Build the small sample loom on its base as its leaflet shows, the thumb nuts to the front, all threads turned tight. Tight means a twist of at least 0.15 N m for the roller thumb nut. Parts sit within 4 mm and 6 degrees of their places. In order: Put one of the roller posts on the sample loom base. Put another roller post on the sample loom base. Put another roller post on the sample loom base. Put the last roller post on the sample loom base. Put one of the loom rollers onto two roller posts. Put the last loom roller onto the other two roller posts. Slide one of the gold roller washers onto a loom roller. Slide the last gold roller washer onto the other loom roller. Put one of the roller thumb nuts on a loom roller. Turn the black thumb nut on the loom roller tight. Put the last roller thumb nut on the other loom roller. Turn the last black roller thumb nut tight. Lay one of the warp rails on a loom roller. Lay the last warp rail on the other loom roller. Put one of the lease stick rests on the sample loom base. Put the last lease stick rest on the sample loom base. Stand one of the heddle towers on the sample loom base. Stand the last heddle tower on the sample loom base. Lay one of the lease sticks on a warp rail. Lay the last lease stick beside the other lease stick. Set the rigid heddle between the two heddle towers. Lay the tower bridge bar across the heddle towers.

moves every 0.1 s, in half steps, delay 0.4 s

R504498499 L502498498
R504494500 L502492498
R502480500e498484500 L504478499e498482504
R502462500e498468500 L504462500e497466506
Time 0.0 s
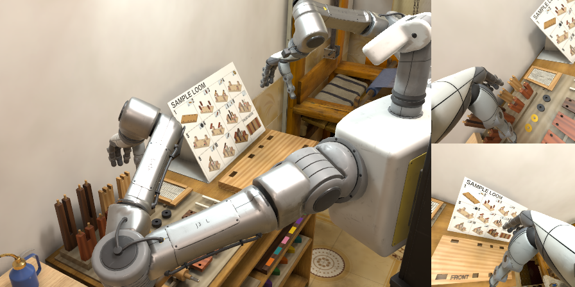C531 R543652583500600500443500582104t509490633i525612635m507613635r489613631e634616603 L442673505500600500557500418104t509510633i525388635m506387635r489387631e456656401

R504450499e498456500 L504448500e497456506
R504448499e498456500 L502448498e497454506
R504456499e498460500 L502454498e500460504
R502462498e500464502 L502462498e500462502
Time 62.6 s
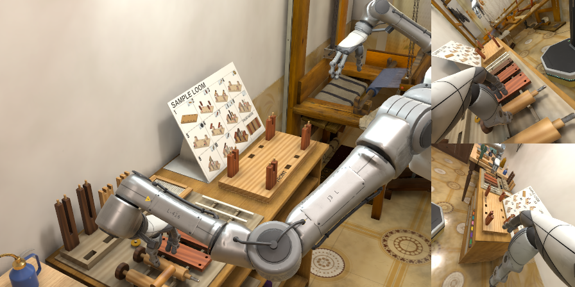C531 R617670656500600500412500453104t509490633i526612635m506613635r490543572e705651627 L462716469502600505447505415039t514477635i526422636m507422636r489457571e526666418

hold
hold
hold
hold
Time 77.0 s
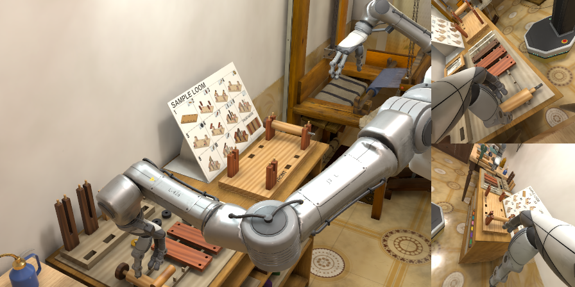C531 R617670656500600500412500453104t509490633i526612635m506613635r490543572e705651627 L453710455484595474450469419040t514477634i525421635m507422635r489457571e522648411

L504542499
L504542499
L504534500
L502524500
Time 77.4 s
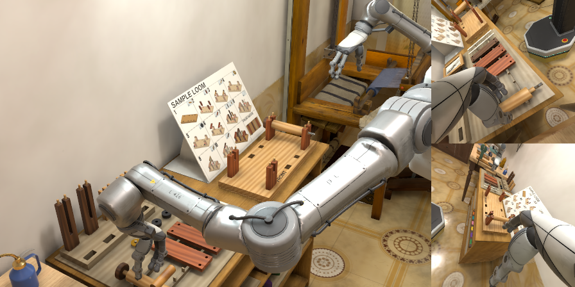C531 R617670656500600500412500453104t509490633i526612635m506613635r490543572e705651627 L453714455483595473451469419040t514477634i525421635m507422635r489457571e523650411

L502510500
hold
L504498499
hold
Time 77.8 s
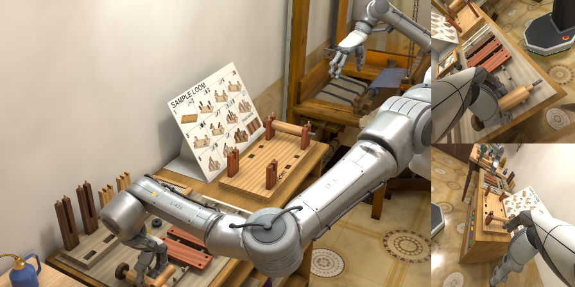C531 R617670656500600500412500453104t509490633i526612635m506613635r490543572e705651627 L453722455484595474451469419040t514477634i525421635m507422635r489457571e523654413

Lt500498500i500502500m500502500
Lt501495500i500505500m500505500
Lt501495500
Lt501495500i500505500m500505500
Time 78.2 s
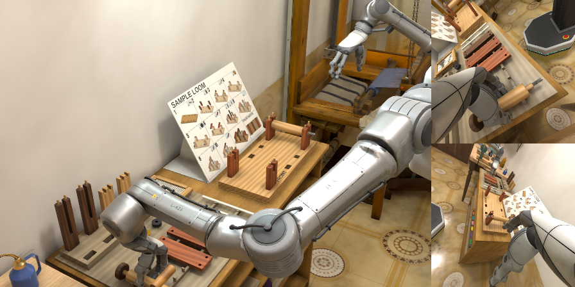C531 R617670656500600500412500453104t509490633i526612635m506613635r490543572e705651627 L453723455483595474451469419040t514477634i525421635m507422635r489457571e523655413

Lt501496500i500505500m500505500
Lt501496500i500505500m499500500
Lt500496499i500502499m499502499
Lt501490497i499504498m499505497r500499498
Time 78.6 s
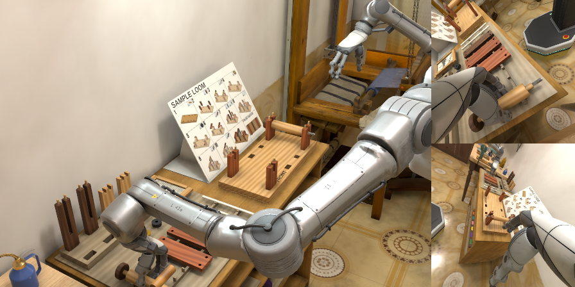C531 R617670656500600500412500453104t509490633i526612635m506613635r490543572e705651627 L453723455483595474451469419030t515472634i525426635m507426636r489457571e523655413

Lt501484495i499507497m500509496r500500497
Lt501484496i499508498m500509497r500500497
L502494500t501485496r500500497
L502478500t501485496r500500497
L504458500t501485496i499508498r500500497
L505434505t501485496r500500497
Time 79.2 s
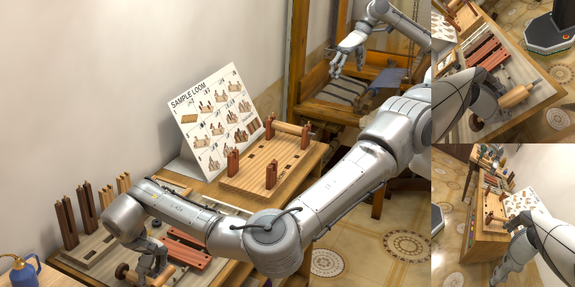C531 R617670656500600500412500453104t509490633i526612635m506613635r490543572e705651627 L453723455483595474451469419027t515470634i525427635m507427635r489456569e523655413

L509414509t501485496r500499497
L512400514t500485496r500499497
L516394520t500485496r500499497
L526404537t500485496
